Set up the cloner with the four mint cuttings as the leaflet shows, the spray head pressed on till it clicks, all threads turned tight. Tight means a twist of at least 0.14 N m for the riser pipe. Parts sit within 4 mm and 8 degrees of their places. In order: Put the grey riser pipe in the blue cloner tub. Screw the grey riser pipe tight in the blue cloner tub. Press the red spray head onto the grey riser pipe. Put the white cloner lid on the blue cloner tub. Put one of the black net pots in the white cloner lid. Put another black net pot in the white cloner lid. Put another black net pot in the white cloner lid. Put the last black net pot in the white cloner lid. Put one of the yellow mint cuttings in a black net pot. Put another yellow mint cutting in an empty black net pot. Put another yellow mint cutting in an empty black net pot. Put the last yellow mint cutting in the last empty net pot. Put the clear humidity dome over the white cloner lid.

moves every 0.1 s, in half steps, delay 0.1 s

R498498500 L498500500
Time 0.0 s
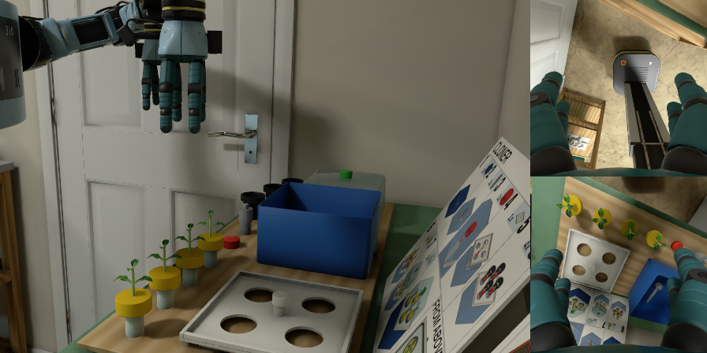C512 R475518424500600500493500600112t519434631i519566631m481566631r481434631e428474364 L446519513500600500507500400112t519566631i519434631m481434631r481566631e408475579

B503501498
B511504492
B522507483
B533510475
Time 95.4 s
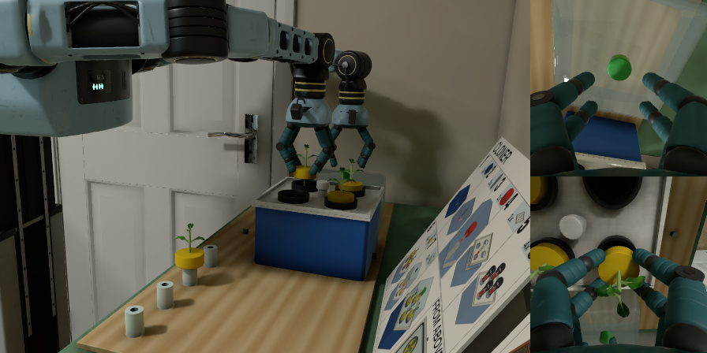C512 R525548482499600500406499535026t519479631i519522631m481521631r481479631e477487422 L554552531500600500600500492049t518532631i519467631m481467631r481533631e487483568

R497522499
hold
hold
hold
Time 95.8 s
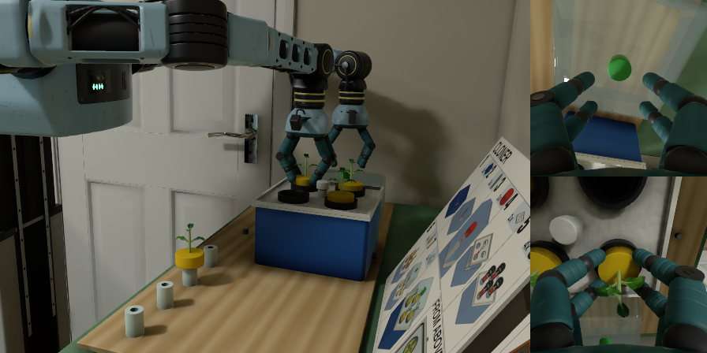C512 R525551483500600500406500535026t519479631i519522631m481521631r481479631e478489422 L554552531500600499600500492049t518532631i519467631m481467631r481533631e487483568

hold
hold
hold
R495498498
R494498496
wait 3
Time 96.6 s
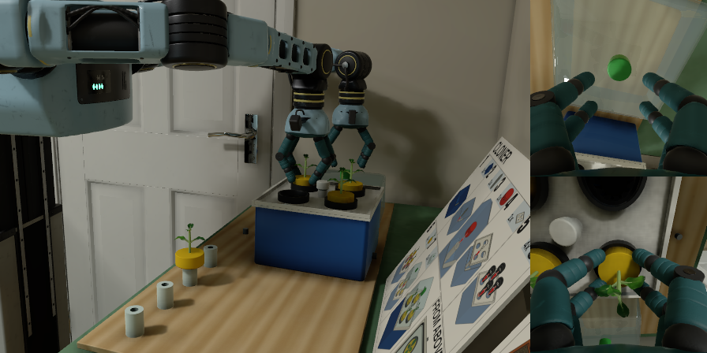C512 R525551482500600500406500535026t519479631i519522631m481521631r481479631e478489422 L554552531500600499600500492049t518532631i519467631m481467631r481533631e487483568

hold
R497498499t500504499i500494498m500493498r500507498
R497496499t500499500i500499500m500499500r500499500
R497494499t500498500i500502500m500502500r500498500
R497488499t500496500i500504500m500504500r500496500
R497476497t500490500i500511500m500511500r500489500
R495458498t500485500i500516500m500516499r500484499
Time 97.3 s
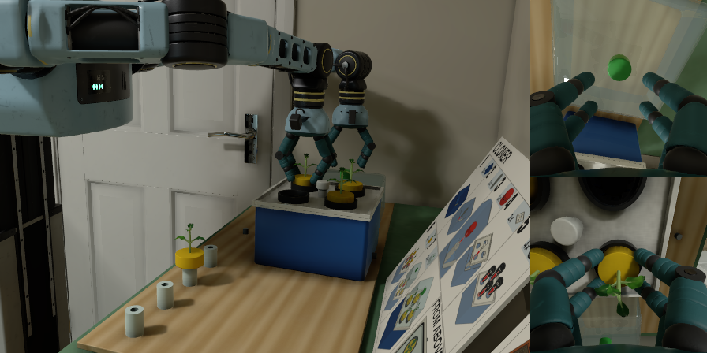C512 R525551482500600500406500535030t519477631i519523631m481523631r481477631e478489422 L554552531500600499600500492049t518532631i519467631m481467631r481533631e487483568

R490428491t500489500i500510500m500511500r500489500
R479406482t500495500m500506500r500495500
R451410451m500501500
R420434422
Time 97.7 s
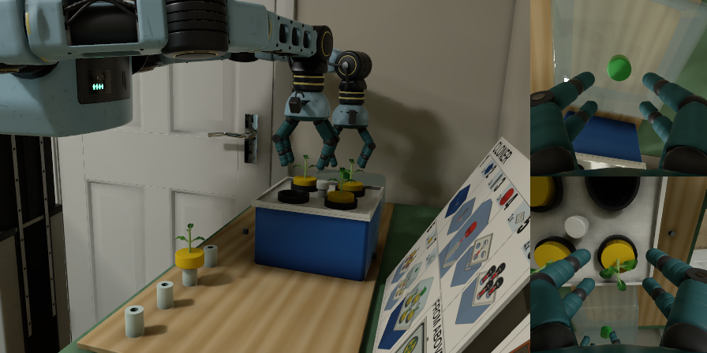C512 R524543482500600500406500535056t519464631i519536631m481536631r481464631e477484420 L554552531500600499600500492049t518532631i519467631m481467631r481533631e487483568

R394470395
R380498381
R374520374499498503500
R372536375
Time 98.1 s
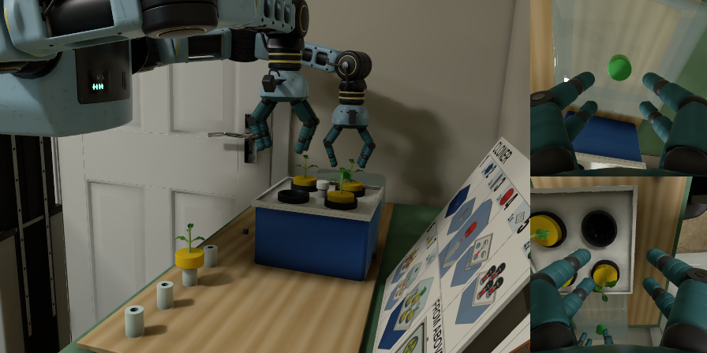C512 R510534468502600501406501535056t519464631i519536631m481536631r481464631e474479399 L554552531500600499600500492049t518532631i519467631m481467631r481533631e487483568

R371550377499496504500
R375560382
R381576389e410528387
R393590397499498503500e410536404
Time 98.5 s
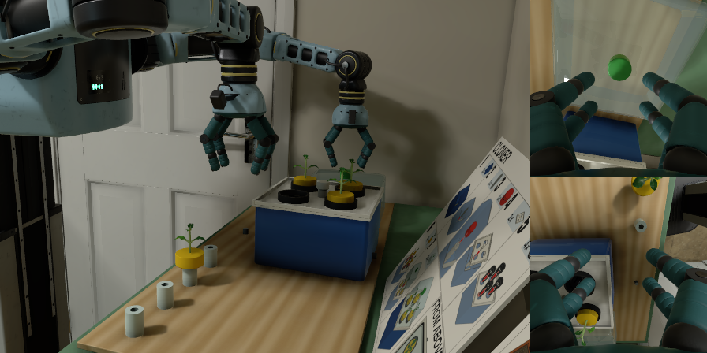C512 R491541448502600501406501534056t519464631i519536631m481536631r481464631e463482376 L554552531500600499600500492049t518532631i519467631m481467631r481533631e487483568

R413598420
R436596444
R460578469
R478558484
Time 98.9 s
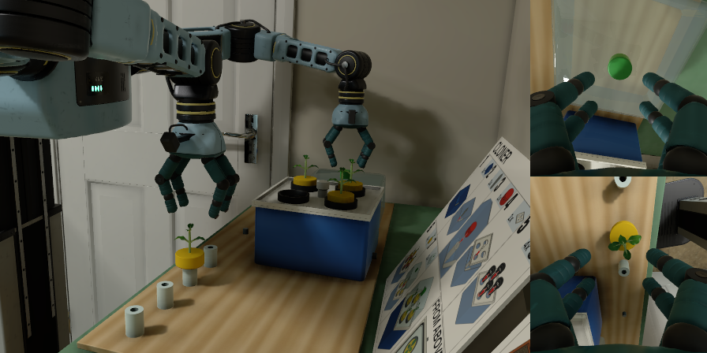C512 R477555433501600501406501533056t519464631i519536631m481536631r481464631e451488362 L553552531500600500600500492049t518532631i519467631m481467631r481533631e487484568

R489534493
hold
hold
hold
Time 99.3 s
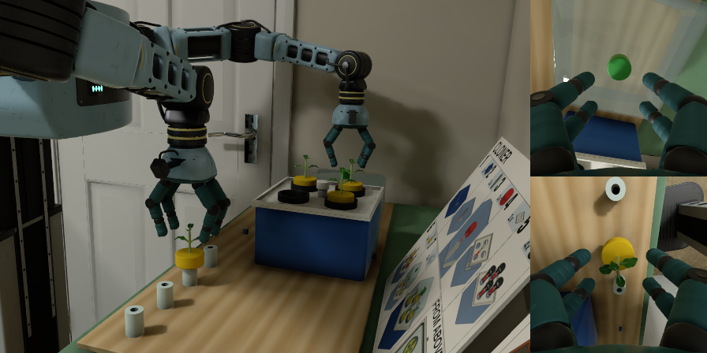C512 R475563431500600500406500533056t519464631i519536631m481536631r481464631e449491361 L554552531500600500600500492049t518532631i519467631m481467631r481533631e487484568

hold
hold
hold
R499500503
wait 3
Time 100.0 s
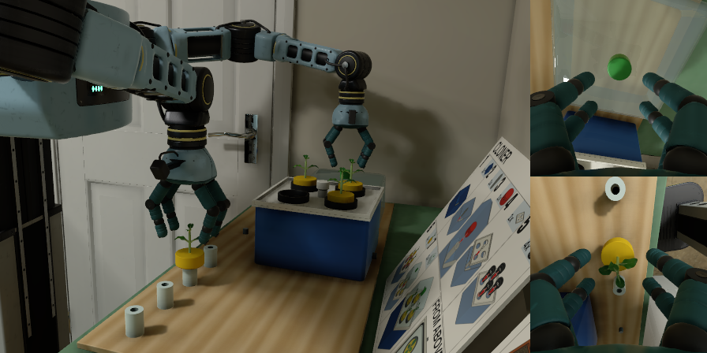C512 R475563432500600500406500533056t519464631i519536631m481536631r481464631e449491361 L553552531500600500600500492049t518532631i519467631m481467631r481533631e487484568

R498498501
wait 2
R499518498t500505500i500495500m500495500r500505500
R499536498
R499548498t500505500i500495500m500495500r500505500
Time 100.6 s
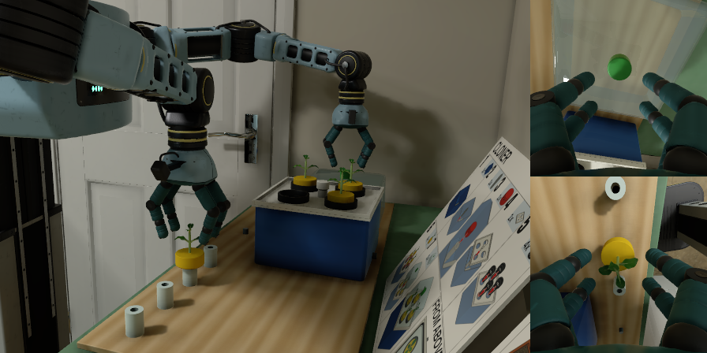C512 R475564432500600500406500533052t519466631i519535631m481534631r481466631e450491361 L553552531500600500600500492049t518532631i519467631m481467631r481533631e487484568

R497548499t500505500i500495500m500495500r500505500
R497534499500500500500t500505500i500495500m500495500r500505500
R497520499t500505500i500495500m500495500r500505500
Rt500505500i500495500m500495500r500506500
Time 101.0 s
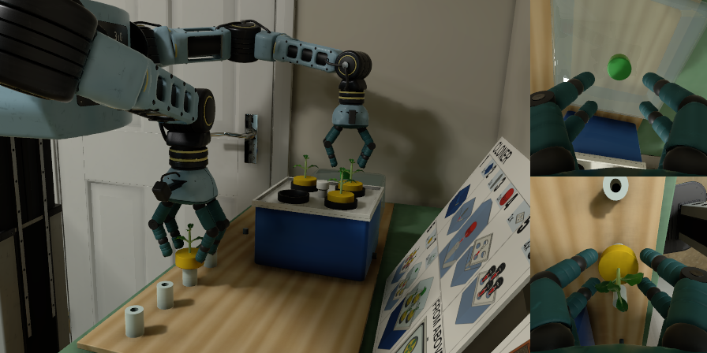C512 R475571432500600500406500533041t519472631i519529631m481529631r481471631e451495362 L554552531500600500600500492049t518532631i519467631m481467631r481533631e487484568

Rt500505500i500495500m500495500r500506500
Rt500505500i500495500m500495500r500506500
Rt500505500i500495500m500495500r500506500
Rt500505500i500495500m500495500r500503500
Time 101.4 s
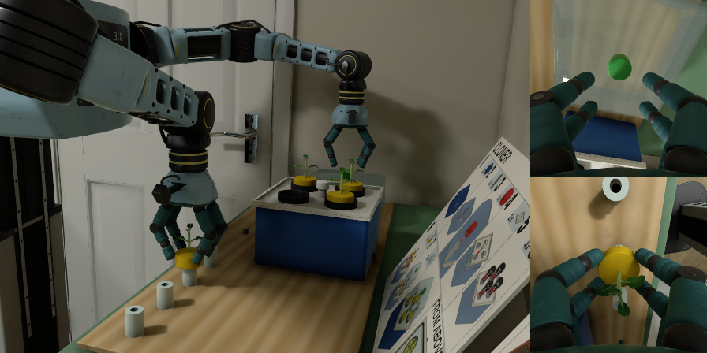C512 R475572431500600500406500533031t519477631i519524631m481524631r481477631e451495362 L553552531500600500600500492049t518532631i519467631m481467631r481533631e487484568

Rt500502499i500496499m500496499r500505498
R496490499t500504498i500491497m500491497r500510496
R498474501t500508497i500486495m500486495r500515495
R501442504i500487496r500514496e502468499
R511414509m500488496r500513496
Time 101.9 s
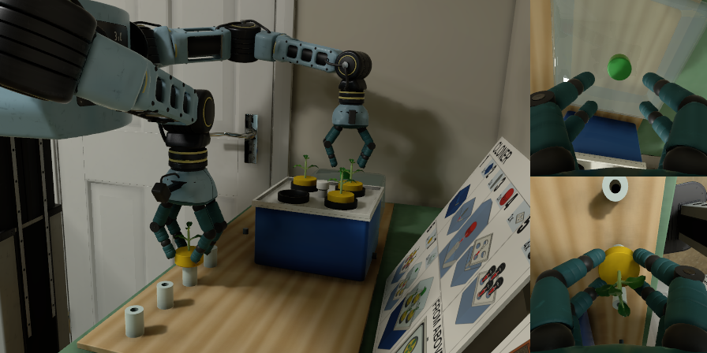C512 R475571431500600500406500533027t519479630i519522631m481522631r481479631e450495362 L554552531500600500600500492049t518532631i519467631m481467631r481533631e487484568

R541394528
R573388551
R603390572498502501500
R621396587
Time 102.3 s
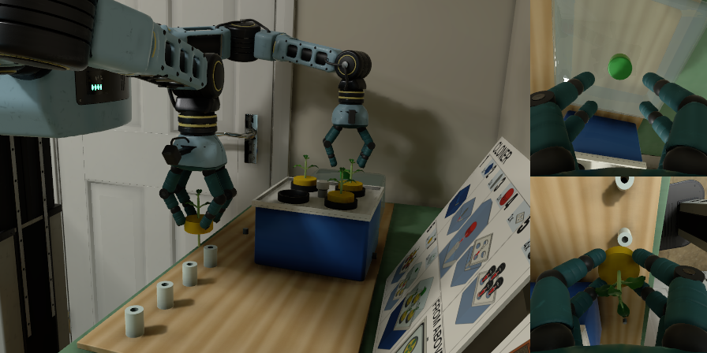C512 R480556435500600500406500533026t519480630i519522631m481522631r481479631e453488364 L553552531500600500600500492049t518532631i519467631m481467631r481533631e487484568

R630408595500504500500
R633420598502504499500
R628444593
R615474583
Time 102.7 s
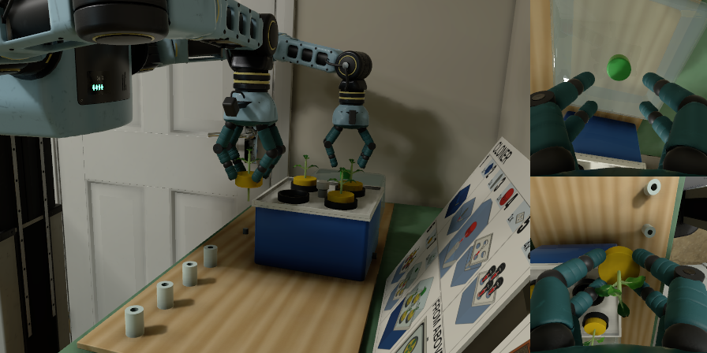C512 R501541449499600499406500535026t519480630i519522631m481522631r481479631e467482381 L554553531500600500600500492049t518532631i519467631m481467631r481533631e487484568

R584516560
R551550537
R523566517
R508566504
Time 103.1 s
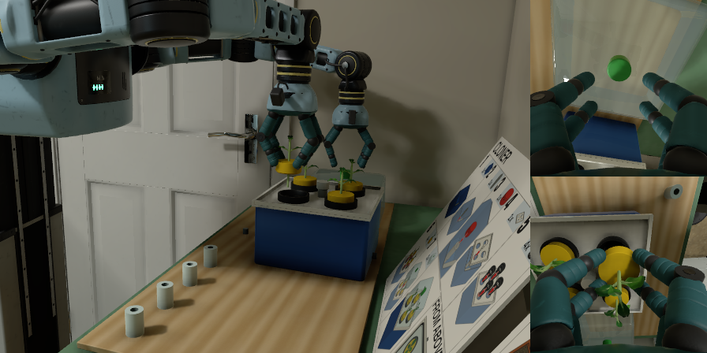C512 R516540461499600499406499535026t519480630i519522631m481522631r481479631e474483397 L554553531500600499600500492049t518532631i519467631m481467631r481533631e487484568

R500556500
R497542499
R497526499
hold
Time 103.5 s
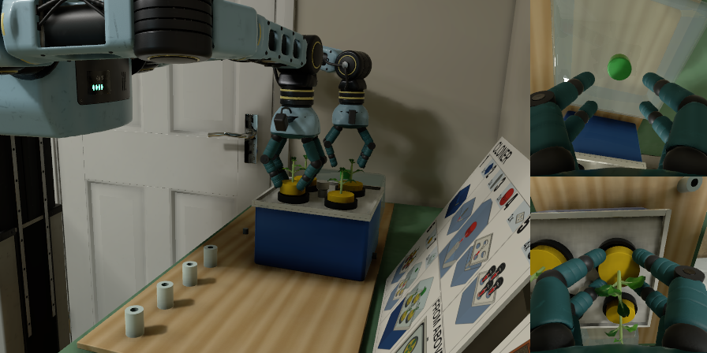C512 R517550461500600500406500535026t519480630i519522631m481522631r481479631e475487398 L554552531500600500600500492049t518532631i519467631m481467631r481533631e487484568

hold
hold
hold
hold
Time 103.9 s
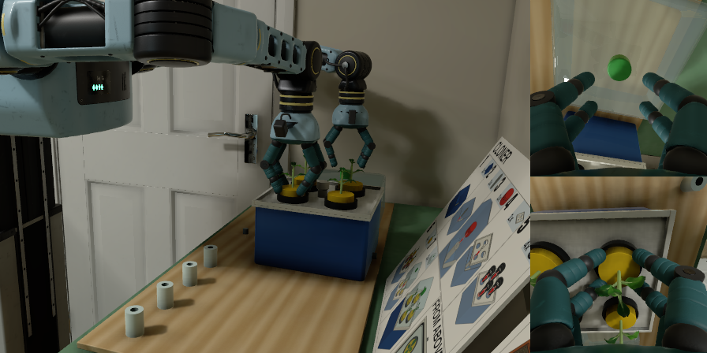C512 R518551461500600500406500535026t519480630i519522631m481522631r481479631e475488398 L554552531500600499600500492049t518532631i519467631m481467631r481533631e487484568

hold
hold
R495498498
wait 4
R497498499t500505498i500491497m500491497r500510497 L497512499t500495500i500505500m500505500r500495500
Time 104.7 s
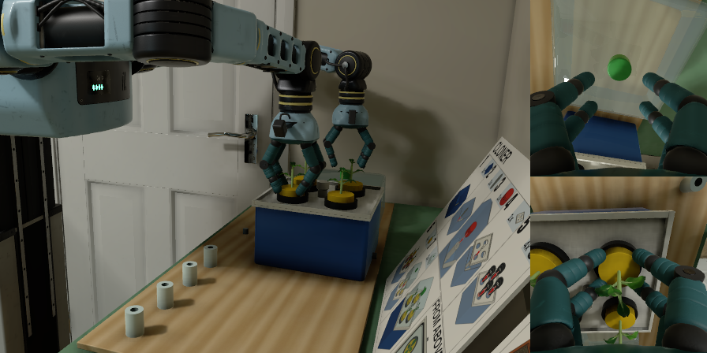C512 R517551461500600500406500535026t519480630i519522631m481522631r481479631e475488398 L554552531500600499600500492049t518532631i519467631m481467631r481533631e487484568

R497496499t500502499i500497499m500497499r500503499 L498526501
R497494499t500499500i500501500m500501500r500499500 L498536501t500495500i500505500m500505500r500495500
R497490499t500497500i500503500m500503500r500497500 L498536501502500499500t500495500i500505500m500506500r500494500
R497478499t500495500i500505500m500505500r500495500 L497526499t500494500i500505500m500506500r500494500
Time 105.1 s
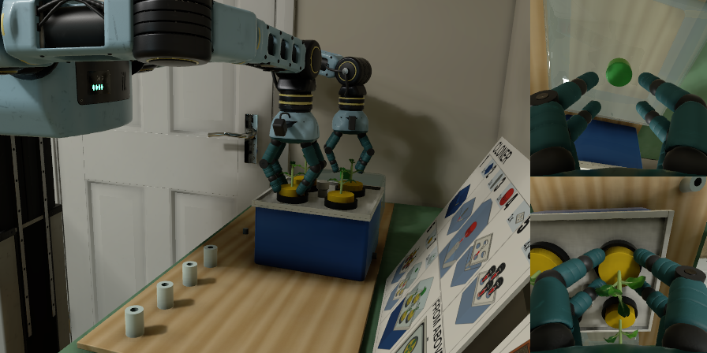C512 R517551461500600500406500535029t519478630i519523631m481523631r481478631e475488398 L554557532500600500600500492039t518527631i519472631m481472631r481528631e487485568

R497460497t500483500i500516500m500516500r500483500 Lt500494500i500505500m500506500r500494500
R492428490i500515500m500515500 Lt500494500i500505500m500506500r500494500
R483402481t499489501i500510500m500511500r500489500 L496500499t500494500i500505500m500506500r500494500
R456396452m500504500 Lt500499500i500505500m500506500r500494500
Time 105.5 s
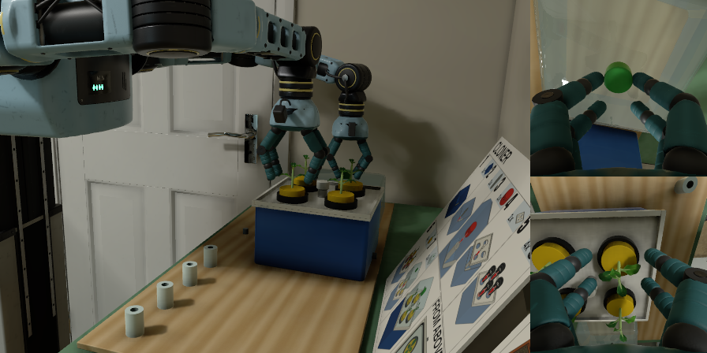C512 R517544461500600500406500535057t519463630i519536631m481536631r481464631e475485397 L554559532500600500600500492027t518521631i519477631m481479631r481521631e488486567

R430404420e453450413 Li500500499m500506500r500494500
R406426393 Lm500506500r500494500
R394448376 Lm500506500r500494500
R388466372 Lm500506499r500494499
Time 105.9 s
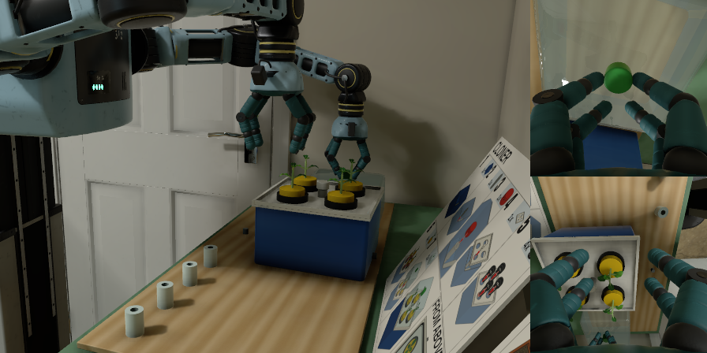C512 R507529449501600500406501535060t518462631i519538631m481538631r481462631e468477385 L554559532500600500600500492028t518521632i519477631m481485631r481515631e488486567

R389480373 Li500499501m500506500r500494500
R398492387 Lm500506500r500495500
R414504405 Lm500505500r500495500
R439514432 Lt500498500i500501500
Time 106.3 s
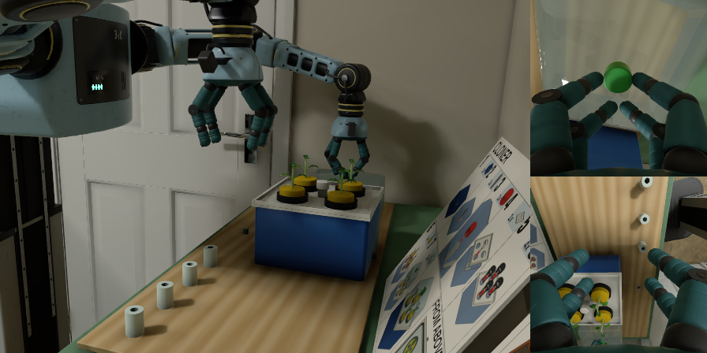C512 R490526429502600501406501535060t518462631i519538631m481538631r481462631e452477365 L554559531500600500600500492029t518521632i519476631m481492631r481508631e488486567

R460518459 Lt500492498i500511497m500509496r500491496
R478516480 Lt500486495i500520493m500517490r500483490
Lt500482492i500527489m500523485r500477485
hold
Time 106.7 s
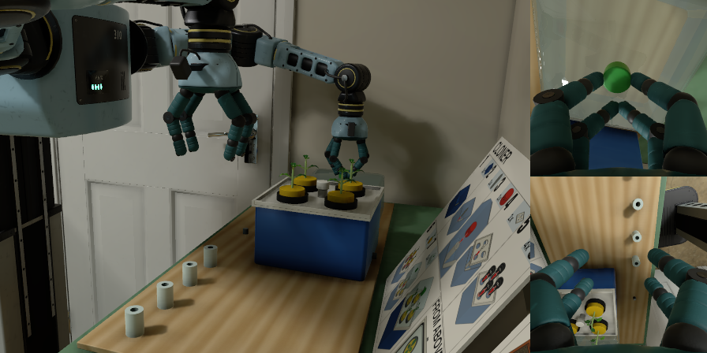C512 R484528422501600500406500535060t518462631i519538631m481538631r481462631e443480358 L554559531500600500600500492024t518518631i519478631m481495630r481506630e488486567

Lt500483493i500527489m500523486r500477486
hold
L497496499
L497488499
L497476499
L497452499
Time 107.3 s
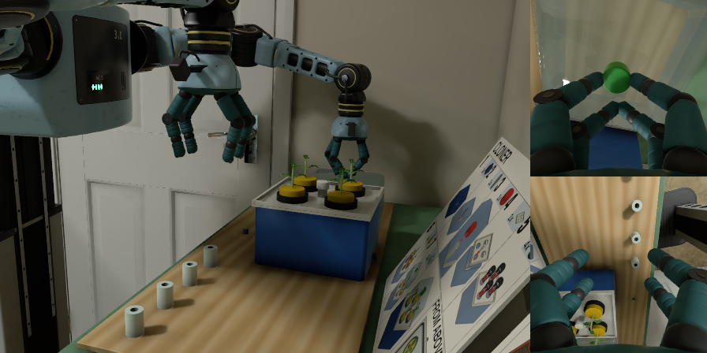C512 R484529422500600500406500535060t518462631i519538631m481538631r481462631e443480358 L554559531500600500600500492023t518517630i519478631m481495630r481505630e488486567

L497428497
L494394487
L490368478
L484348461
